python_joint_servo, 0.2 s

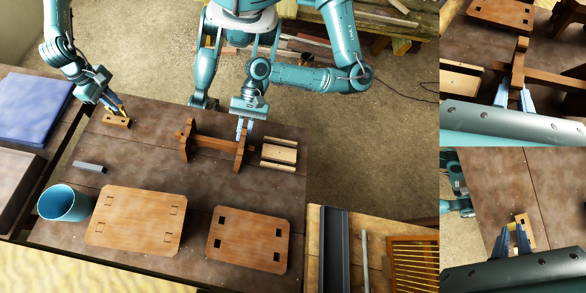R joints 71 70 -77 96 -80 76 -63, 453 -328 780, 3 33 -94, 100 -6 1, 15. L joints 53 34 -74 122 -162 91 76, 477 98 774, 69 0 -72, 0 -100 0, 16. Torso joints 265. Base. Camera 792 72 1397, -40 -6 -92, -20 98 3
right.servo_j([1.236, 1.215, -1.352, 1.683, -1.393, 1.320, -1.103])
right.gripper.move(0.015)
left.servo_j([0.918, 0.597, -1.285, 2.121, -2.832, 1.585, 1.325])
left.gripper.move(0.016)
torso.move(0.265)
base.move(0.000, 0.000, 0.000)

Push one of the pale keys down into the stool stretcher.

right.servo_j([1.279, 1.185, -1.329, 1.704, -1.390, 1.375, -1.047])
right.gripper.move(0.000)
left.servo_j([0.918, 0.598, -1.286, 2.124, -2.836, 1.584, 1.326])
left.gripper.move(0.000)
